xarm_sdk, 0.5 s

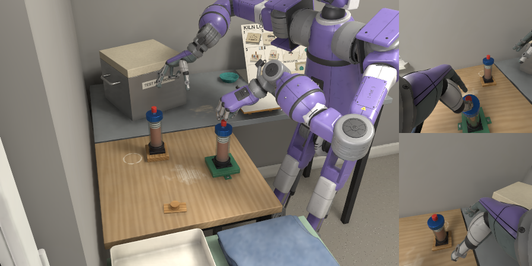R 402 -358 231, 39 32 -86, 62 -78 -1, 96, tips 15 -9 124, 24 103 125, 7 102 125, -10 40 66. L 370 -97 212, -2 -41 -91, -98 20 -7, 14, tips 15 -26 124, 15 -67 126, 6 -44 68, -10 -41 61. Base. Camera 1072 714 818, -50 -68 -53, -81 59 0
right.set_servo_cartesian([402.2, -357.7, 231.4, -179.7, -30.2, 38.2])
right.set_gripper_position(850)
right.move_thumb(15.2, -8.7, 123.9)
right.move_index(24.0, 102.6, 125.4)
right.move_middle(6.7, 102.1, 125.5)
right.move_ring(-9.8, 40.4, 66.0)
left.set_servo_cartesian([369.7, -97.5, 211.9, -175.7, -24.2, -103.2])
left.set_gripper_position(128)
left.move_thumb(14.9, -25.7, 124.4)
left.move_index(14.8, -66.6, 126.0)
left.move_middle(6.2, -43.6, 68.0)
left.move_ring(-9.9, -40.6, 61.1)
base.move(0.0, 0.0, 0.0)

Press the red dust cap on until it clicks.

right.set_servo_cartesian([402.2, -357.8, 231.2, -179.6, -30.1, 38.2])
right.set_gripper_position(846)
right.move_thumb(15.3, -8.6, 123.9)
right.move_index(23.6, 101.7, 125.5)
right.move_middle(6.6, 101.9, 125.5)
right.move_ring(-9.8, 40.4, 66.2)
left.set_servo_cartesian([366.1, -96.1, 219.5, -163.6, -8.8, -113.9])
left.set_gripper_position(141)
left.move_thumb(15.0, -25.3, 124.3)
left.move_index(14.7, -68.8, 125.0)
left.move_middle(6.3, -43.0, 73.2)
left.move_ring(-9.9, -40.0, 65.3)
